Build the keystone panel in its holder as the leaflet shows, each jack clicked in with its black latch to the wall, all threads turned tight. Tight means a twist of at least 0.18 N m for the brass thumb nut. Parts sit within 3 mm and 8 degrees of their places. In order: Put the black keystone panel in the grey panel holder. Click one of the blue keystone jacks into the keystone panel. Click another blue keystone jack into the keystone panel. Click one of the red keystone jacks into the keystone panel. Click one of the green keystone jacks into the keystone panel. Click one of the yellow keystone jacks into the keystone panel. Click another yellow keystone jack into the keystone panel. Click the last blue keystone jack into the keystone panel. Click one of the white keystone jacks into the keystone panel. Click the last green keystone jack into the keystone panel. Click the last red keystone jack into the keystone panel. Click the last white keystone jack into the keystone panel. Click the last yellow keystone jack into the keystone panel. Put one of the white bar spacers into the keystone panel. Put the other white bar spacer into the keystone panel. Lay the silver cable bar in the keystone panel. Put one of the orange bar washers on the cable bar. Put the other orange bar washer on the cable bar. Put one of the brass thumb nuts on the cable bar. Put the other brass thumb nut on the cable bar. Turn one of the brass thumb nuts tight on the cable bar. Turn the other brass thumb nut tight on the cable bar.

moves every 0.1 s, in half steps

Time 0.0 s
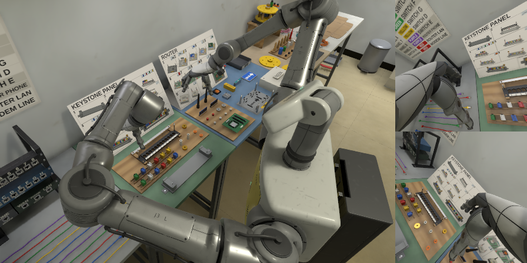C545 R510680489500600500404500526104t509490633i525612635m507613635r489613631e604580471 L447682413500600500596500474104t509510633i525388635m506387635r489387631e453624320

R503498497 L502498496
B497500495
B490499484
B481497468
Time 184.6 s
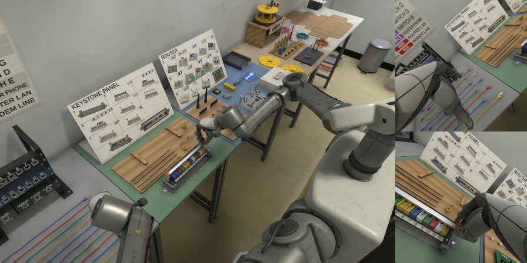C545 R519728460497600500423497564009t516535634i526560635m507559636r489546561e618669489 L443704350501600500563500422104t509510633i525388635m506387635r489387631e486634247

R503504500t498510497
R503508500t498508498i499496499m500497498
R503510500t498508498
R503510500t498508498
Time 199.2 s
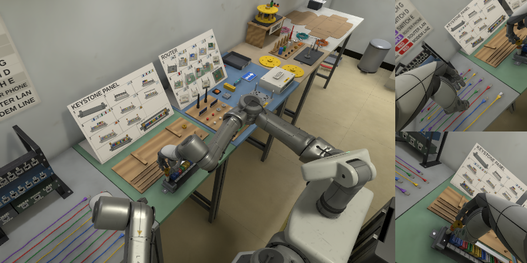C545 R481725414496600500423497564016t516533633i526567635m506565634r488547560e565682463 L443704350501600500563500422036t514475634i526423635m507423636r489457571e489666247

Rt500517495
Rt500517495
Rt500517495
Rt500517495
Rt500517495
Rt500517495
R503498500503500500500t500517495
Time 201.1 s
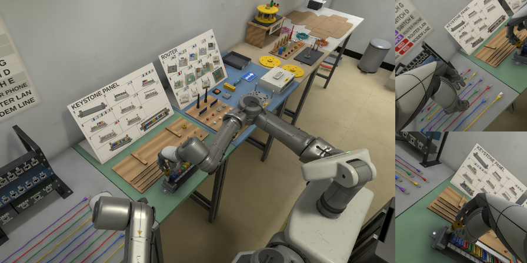C545 R481726414496600502423496564016t516533634i526567635m506565634r488547560e565682463 L443704350501600500563500422036t514475634i526423635m507423636r489457571e489666247

R503500500t499517495
R503504500t499517495
R503504500t499517494
R503502500t499517494
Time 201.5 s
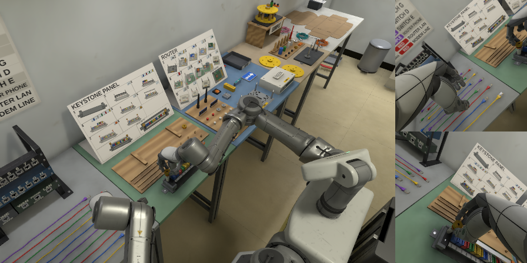C545 R481727414496600502423496564016t516533634i526567635m506565634r488547560e565683463 L443704350501600500563500422036t514475634i526423635m507423636r489457571e489666247

Rt499517494
Rt499517495
Rt499517495i497489497
Rt499517495
Rt499513496i498492497m500496498
R503500500500498500500t500505499i500497499m500499500
Rt500499500i501500500m500501500
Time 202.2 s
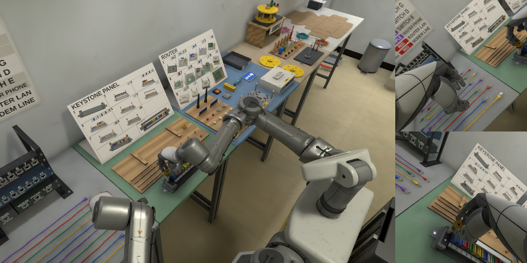C545 R481727414496600502423496563017t516533634i526567635m506565635r488547560e565683463 L443704350501600500563500422036t514475634i526423635m507423636r489457571e489666247

R503500500500498500500i501501500
Rm500501500
R503498500t500499500i500501500m500501500
R503492500500498500500t500497500i500503500m500503500
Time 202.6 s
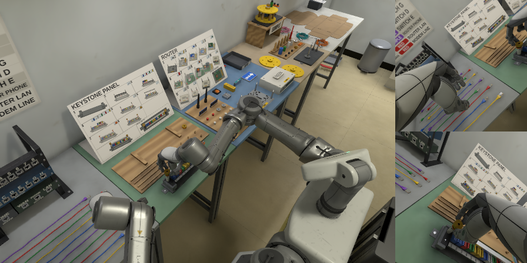C545 R481727414496600502422496563021t515531634i527569635m506567635r488547560e565683463 L443704350501600500563500422036t514475634i526423635m507423636r489457571e489666247

R504482502t499493500i499507500m500508500r500498503
R505474509t498491500i499510500m500512501r500499505
R508468533i499508500m500510501r500499506e517482517
R512468559r501499506e536478532
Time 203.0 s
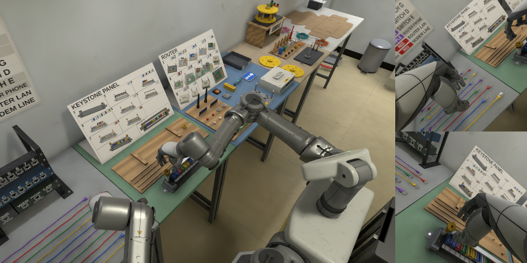C545 R482722419496600502422496562040t514522634i526579635m506578635r489546566e567681465 L443703350501600500563500422036t514475634i526423635m507423636r489457571e489666247

R516480585i500502500r501499505
R518498599m500501500r500498504
R518508605r500499503
R520518605499502499500
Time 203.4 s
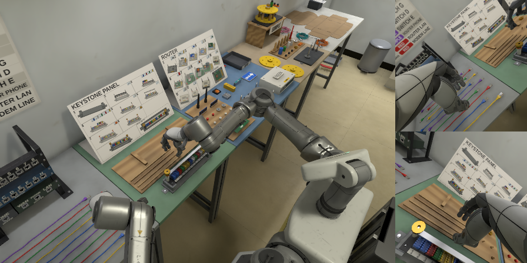C545 R485722439497600502422496562042t514521634i526580635m506580636r489544571e578681474 L443704350500600500563500422036t514476634i526423635m507423636r489457571e489666248

R520520605
R519520603e556512536
R519520603499500499500
R519520603
